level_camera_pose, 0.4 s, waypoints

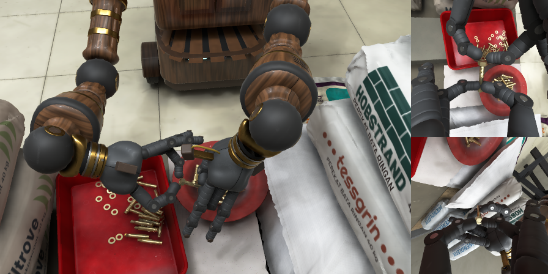R -48 625 410, 88 47 5, 23 -52 82, 7, tips 0 -14 129, 23 89 140, 0 11 130, -23 78 145. L -14 650 409, -48 87 9, 0 -10 100, 0, tips 0 11 128, 23 -88 141, 0 -6 129, -23 -88 141. Camera 992, 0 77 64, 100 1 0
R488656353588547505523448582007t500500500i500500500m500500500r500500500 L496662352452587509500490600000t500500500i500500500m500500500r500500500

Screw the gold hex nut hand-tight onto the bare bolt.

R488656353588547505504481598016t500496500i500503498m500505500r500507497 Lt500488492m500518487
